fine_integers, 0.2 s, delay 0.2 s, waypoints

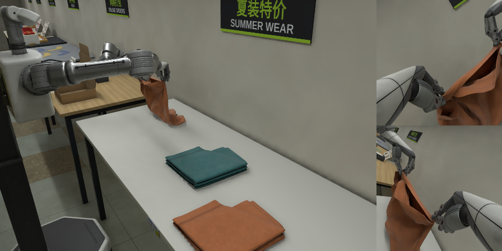R 753 -42 1095, 31 21 -93, 76 53 38, 0, tips 21 60 129, 31 62 138, 5 46 130, -11 49 129. L 751 231 1096, 36 -10 -93, -90 23 -37, 0, tips 17 -42 135, 26 -57 137, 6 -56 135, -11 -51 132. Base. Camera -158 -1598 1587, 52 75 -40, 81 -58 -4
75282,-4192,109518,13445,25927,5040,0,2055,5998,12898,3072,6239,13784,537,4589,12987,-1134,4915,12911,75088,23076,109580,-17587,22757,-4439,0,1715,-4234,13450,2611,-5749,13673,617,-5648,13535,-1097,-5117,13174,0,0,0

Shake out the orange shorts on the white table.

72337,-5224,106350,13603,26210,4513,0,2199,7920,11714,1854,3138,12482,538,4540,12957,-1160,4980,12923,72216,22230,106424,-17478,22714,-4572,0,2177,-7916,11583,1914,-3177,12453,524,-4531,13028,-1098,-5202,13169,-7,45,2
